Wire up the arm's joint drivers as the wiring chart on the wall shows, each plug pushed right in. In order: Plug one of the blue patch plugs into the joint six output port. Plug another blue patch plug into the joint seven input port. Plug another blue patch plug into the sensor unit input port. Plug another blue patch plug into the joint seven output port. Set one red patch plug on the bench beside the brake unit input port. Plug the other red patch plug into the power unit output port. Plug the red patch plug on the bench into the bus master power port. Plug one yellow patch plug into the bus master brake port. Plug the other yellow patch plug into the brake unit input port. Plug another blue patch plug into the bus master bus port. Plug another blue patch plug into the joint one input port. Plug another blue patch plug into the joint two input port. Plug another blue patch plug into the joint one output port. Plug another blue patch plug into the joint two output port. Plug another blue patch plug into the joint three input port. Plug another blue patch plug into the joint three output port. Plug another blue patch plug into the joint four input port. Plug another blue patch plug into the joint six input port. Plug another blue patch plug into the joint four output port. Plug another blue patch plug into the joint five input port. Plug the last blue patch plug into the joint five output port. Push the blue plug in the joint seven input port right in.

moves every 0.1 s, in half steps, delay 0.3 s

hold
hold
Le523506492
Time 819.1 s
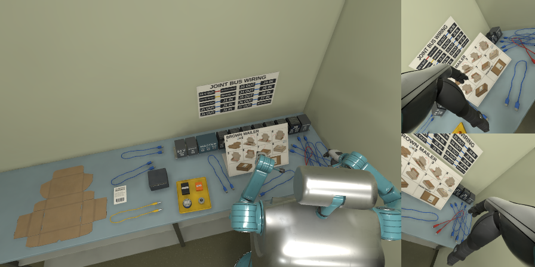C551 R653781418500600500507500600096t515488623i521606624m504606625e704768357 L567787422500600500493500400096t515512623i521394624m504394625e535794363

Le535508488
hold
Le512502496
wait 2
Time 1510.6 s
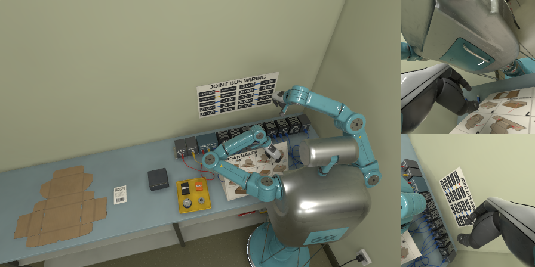C551 R593722467527595518453496588014t515526624i515567626m507543574e656710427 L594802444519596521427500569016t515475624i515431625m507456574e507779430

B501497490
B502496486
B504490471
B506484455
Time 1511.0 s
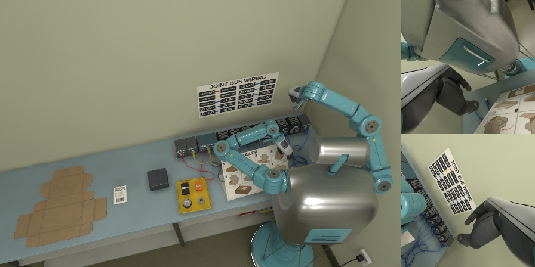C551 R611722471528595515464496593014t515526624i515567626m507543574e668710424 L609802448521596518436499577016t515475624i515431625m507456574e521779445

B508480443
B508478436
B508478435
B507479439
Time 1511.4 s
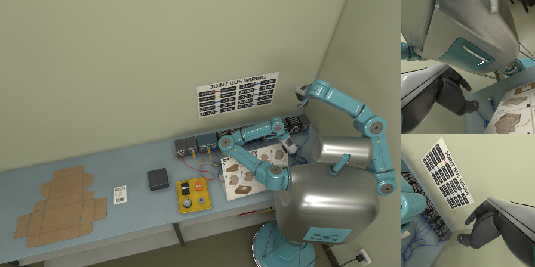C551 R622722474530594513472496596014t515526624i515567626m507543574e675710422 L618802452523596517443500582016t515475624i515431625m507456574e531779455

B506482447
B505487460
B503492476
hold
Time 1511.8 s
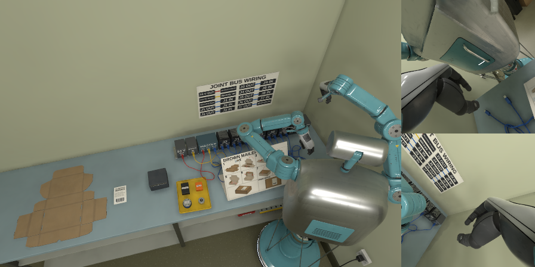C551 R651722478532595506491496600014t515526624i515567626m507543574e693710416 L643802456526596512460500592016t515475624i515431625m507456574e558779477

hold
hold
hold
hold
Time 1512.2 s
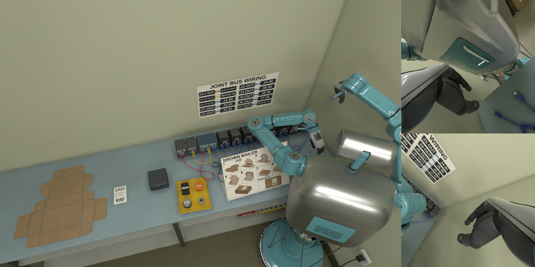C551 R664722477532595504500496600014t515526624i515567626m507543574e701710413 L654802457526596510468499595016t515475624i515431625m507456574e571779484

hold
hold
hold
Le496484499
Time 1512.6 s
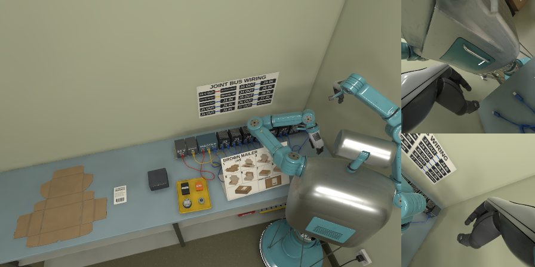C551 R663722477532595504499496600014t515526624i515567626m507543574e700710413 L654802457527596510468499595016t515475624i515431625m507456574e570779484

Le490462497
Le483450496
Le485450494
Le486450492
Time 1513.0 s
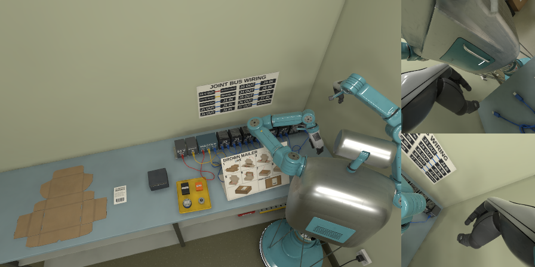C551 R663722477532595504499496600014t515526624i515567626m507543574e700710413 L654802456526596510468499595016t515475624i515431625m507456574e570778484

Le489452492
Le491450491
Re499502502 Le494450491
Le495454489
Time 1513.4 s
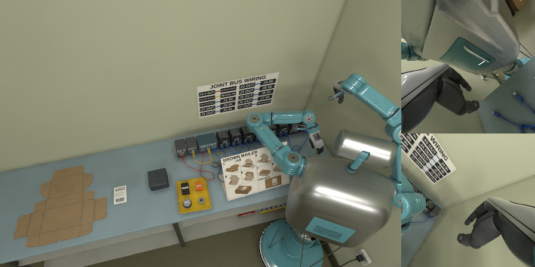C551 R663722477532595504499496600014t515526624i515567626m507543574e700710413 L654802457527596510468499595016t515475624i515431625m507456574e567768483

Le498454489
hold
hold
hold
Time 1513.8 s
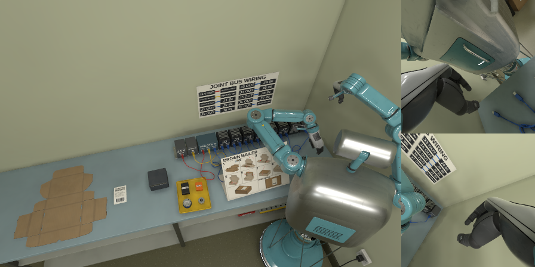C551 R663722477532595504499496600014t515526624i515567626m507543574e700710413 L654802457527596510467499595016t515475624i515431625m507456574e566757481

hold
hold
L509510501500508500500
R500500500500500503500 L518524505499516502500
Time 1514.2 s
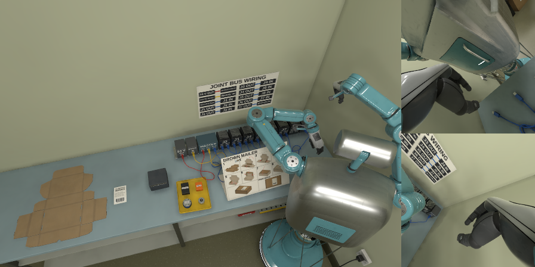C551 R663722477532595504499496600014t515526624i515567626m507543574e700710413 L654802457527596510468499595016t515475624i515431625m507456574e566754480

R502500501498500506500 L534542511500528503500
R503500502497500508500 L547558513500540503500e586518538
R503500500499500509500 L559572517499552504500e612528540
R503500500497500510500 L566582517499558504500e628540534
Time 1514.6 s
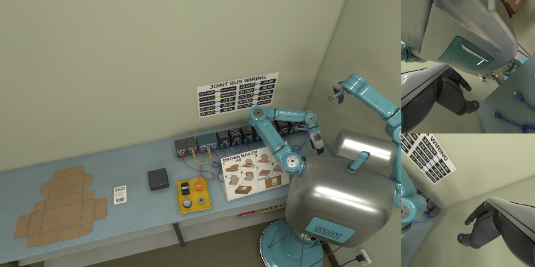C551 R663722477532595504499496600014t515526624i515567626m507543574e701710413 L655805457527596508473500596016t515475624i515431625m507456574e569755482

R503498500497500510500 L569588517502560504500e634548521
R502500501497500510500 L569588517502558504500e637552507
R500500500497500510500 L561584514502550504500e619550494
R502500501499500509500e511496495 L552582510503542502500e601548486
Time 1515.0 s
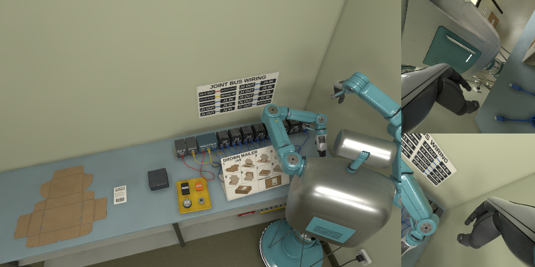C551 R663722477525597502499498600014t515526624i515567626m507543574e703710413 L667819460525597497509500600016t515475624i515431625m507456574e592761490

R500498500498500506500 L541578504503532500500e582544482
R501500498499500504500 L533572501503522500500
L523562502503516500500
L517554500502512501500
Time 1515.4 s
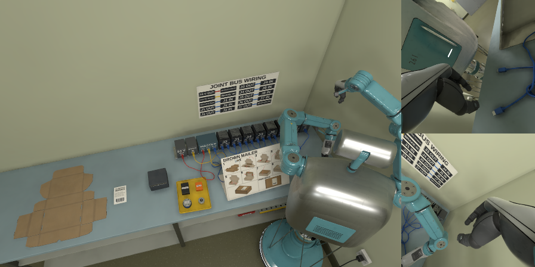C551 R664722477518598501500499600014t515526624i515567626m507543574e705709414 L680838463520597489546501589016t515475624i515431625m507456574e618772490

R499500502499500502500 L513538499500508500500
L510524500501504498500
L504512501
hold
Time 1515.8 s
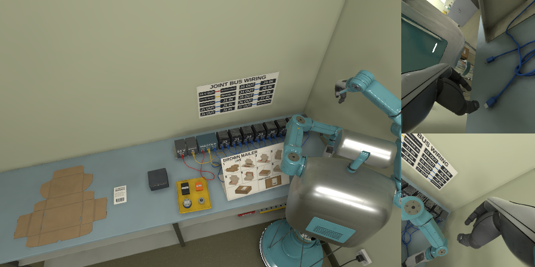C551 R664722477516599500500500600014t515526624i515567626m507543574e706709413 L686852463517598487558501581016t515475624i515431625m507456574e629781486

hold
hold
hold
L499512502
L497528500
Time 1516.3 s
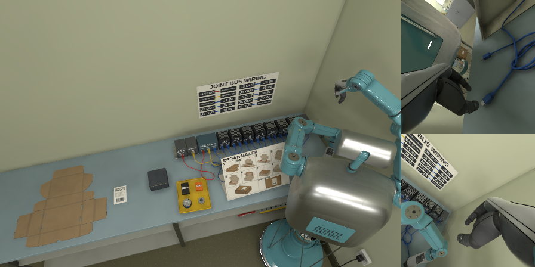C551 R663722477516599500500500600014t515526624i515567626m507543574e706709414 L687855463518598487560500580016t515475624i515431625m507456574e631784485

L494544501500502500500e507518493
L495550504
L496546502
L498536499
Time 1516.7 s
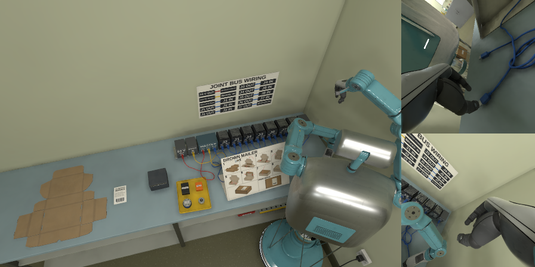C551 R663722477516599500500500600014t515526624i515567626m507543574e706709414 L687859463518598487560500580016t515475624i515431625m507456574e631785484

L500524500
L500514500
L500506500
L500502500
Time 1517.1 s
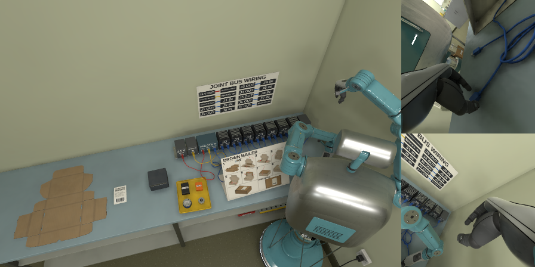C551 R663722477516599500500500600014t515526624i515567626m507543574e706709414 L686868463518598486560500580016t515475624i515431625m507456574e633790482

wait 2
Lt500496500i500505500
hold
Lt500496500i500505500
Lt500496500i500505500
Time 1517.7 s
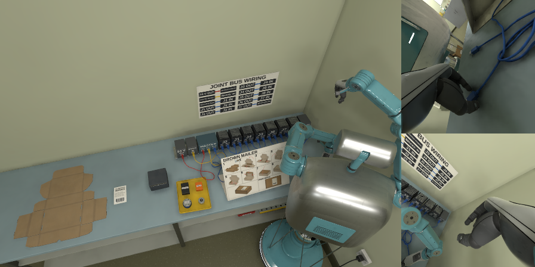C551 R663722477516599500500500600014t515526624i515567626m507543574e706709414 L686870463518598487560500580016t515475624i515431625m507456574e633791482

Lt500496500i500505500
Li501505500
Lt500496500i501506500
Lt500498499i500503499
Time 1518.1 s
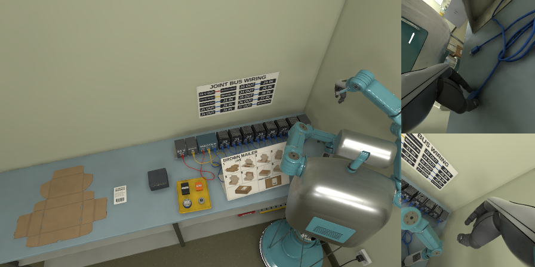C551 R663722477516599500500500600014t515526624i515567626m507543574e706709414 L686869463518598487560500580009t515471624i515437626m507456574e633791482

Lt500491497i501510496m500500498
Lt501485495i502515494m500500497
L500498500t502482494i503517493
L500492500m500500497
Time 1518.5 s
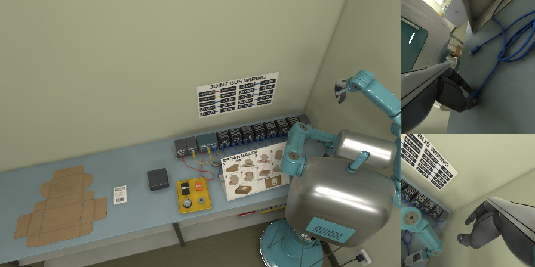C551 R663722477516599500500500600014t515526624i515567626m507543574e706709414 L686869463518598487560500580005t515469624i516441626m507456574e633791482

L499482502m500500497
L498472506500498500500m500500497
L493462517500492500500m500500497
L486452534500484500500e468466521
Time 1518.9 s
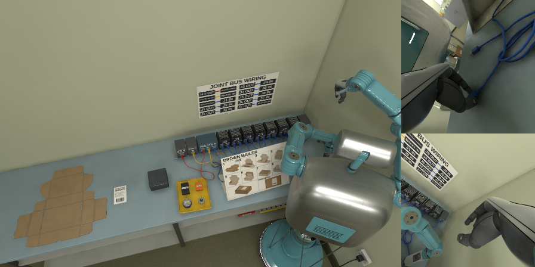C551 R664722477516599500500500600014t515526624i515567626m507543574e706709414 L686869463518598487560500580003t515467624i516442625m507456571e633791482

L479448551500474500500m500500497e455462525
L474448565499464502500e444466524
R500500500 L470454570499458502500m500500497e436474521
L471464565500452500500e436480518
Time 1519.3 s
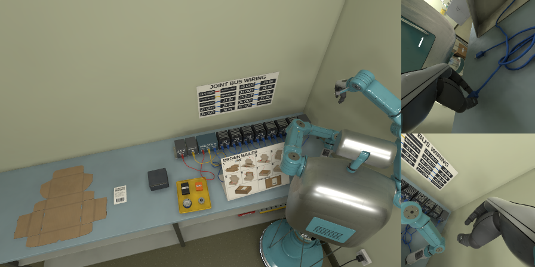C551 R664722477516599500500500600014t515526624i515567626m507543574e706709414 L684861467518598488555500583003t515467624i516442625m507456567e628786485

L476476554500448500500e436484514
L482486543500444500500m500499498e437490509
L483494537500442500500e439494506
L486496534500442500500e437492502
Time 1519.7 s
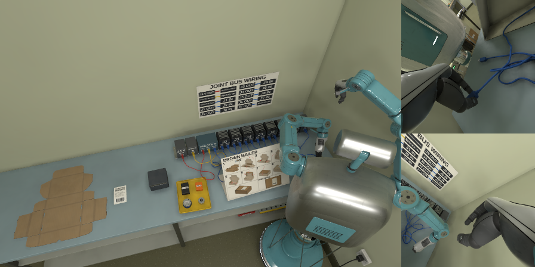C551 R664722477516599500500500600014t515526624i515567626m507543574e706709414 L678851481521598494527500596003t515467624i516442625m507456564e615780490

L484498533500440500500e438492501
L487498532500440500500e442492498
L487496532500442500500e446490496
L487496532500442500500e452486495
